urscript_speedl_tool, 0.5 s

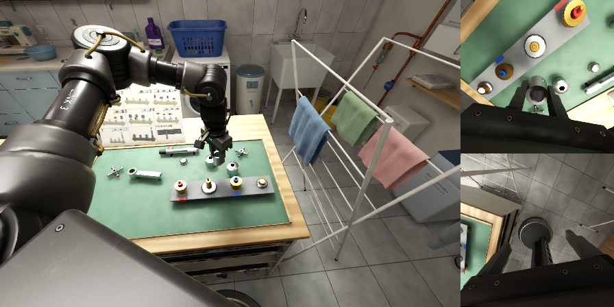R 394 325 57, 0 100 0, 64 0 -77, 110. L -47 494 456, 0 100 0, -70 0 71, 37. Base. Camera 652, 0 72 69, 100 0 0

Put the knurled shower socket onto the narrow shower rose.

speedl(in_tool([0.000, 0.000, 0.000, 0.00, 0.00, 0.00]), a=5) # right
rq_move(0) # right
speedl(in_tool([-0.109, -0.184, 0.006, 0.01, 0.00, -0.24]), a=5) # left
rq_move(255) # left
set_base([0.000, 0.000, 0.000])
